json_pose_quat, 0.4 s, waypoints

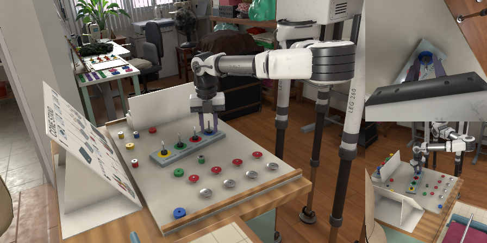R 568 -65 45, 0 0 -100, -83 56 0, 32. Base. Camera 1040 666 501, -41 -80 -44, -86 50 -10
{"arm": {"position": [0.568, -0.065, 0.045], "rotation": [0.002, 0.471, -0.882, -0.001], "gripper": 0.032}, "base": [0.000, 0.000, 0.000]}

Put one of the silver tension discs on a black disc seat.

{"arm": {"position": [0.592, 0.087, 0.065], "gripper": 0.041}}
